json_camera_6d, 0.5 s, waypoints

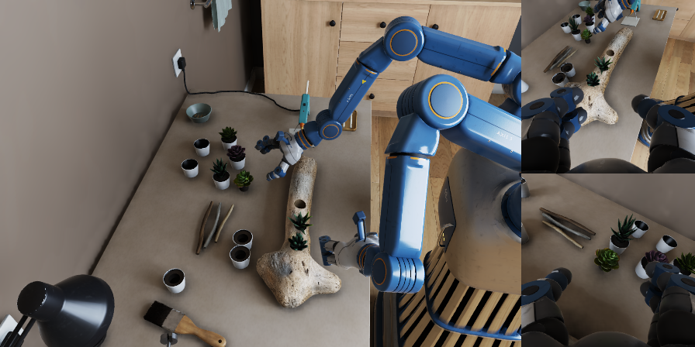R 23 -40 1352, -81 48 34, -22 -79 57, 88, tips 0 -56 116, 15 54 118, -15 54 118. L 190 158 984, -24 -8 97, 95 -22 22, 56, tips 0 40 116, 16 -38 117, -15 -39 117. Camera 1027, -5 -72 -69
{"right": {"position": [0.023, -0.040, 1.352], "rotation": [-0.540, -0.391, -0.745, -0.223, -0.787, 0.575], "gripper": 0.088, "thumb": [0.000, -0.056, 0.116], "index": [0.015, 0.054, 0.118], "middle": [-0.015, 0.054, 0.118]}, "left": {"position": [0.190, 0.158, 0.984], "rotation": [-0.194, -0.972, -0.133, 0.951, -0.220, 0.216], "gripper": 0.056, "thumb": [0.000, 0.040, 0.116], "index": [0.016, -0.038, 0.117], "middle": [-0.015, -0.039, 0.117]}}

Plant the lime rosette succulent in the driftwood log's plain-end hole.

{"right": {"position": [-0.052, 0.016, 1.392], "rotation": [-0.543, -0.391, -0.743, -0.221, -0.787, 0.575], "gripper": 0.088, "thumb": [0.000, -0.056, 0.116], "index": [0.015, 0.054, 0.118], "middle": [-0.015, 0.054, 0.118]}, "left": {"position": [0.189, 0.158, 0.984], "rotation": [-0.195, -0.972, -0.133, 0.951, -0.220, 0.215], "gripper": 0.057, "thumb": [0.000, 0.041, 0.116], "index": [0.015, -0.038, 0.117], "middle": [-0.015, -0.039, 0.117]}}
